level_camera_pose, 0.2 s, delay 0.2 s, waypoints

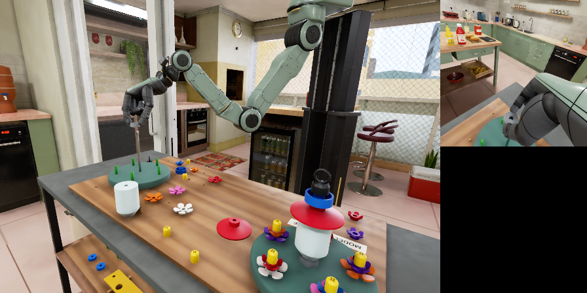R -283 117 737, -9 91 -40, -98 0 21, 13, tips 20 34 148, 21 78 150, 8 54 76, -14 51 68. Base. Camera 345, 1 26 96, 100 -3 0
R429529434491591460402500521013t500500500i500500500m500500500r500500500 B500500500

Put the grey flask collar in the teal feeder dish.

R430529437491591460402500522000t500503499i500497499m500500502r500500502
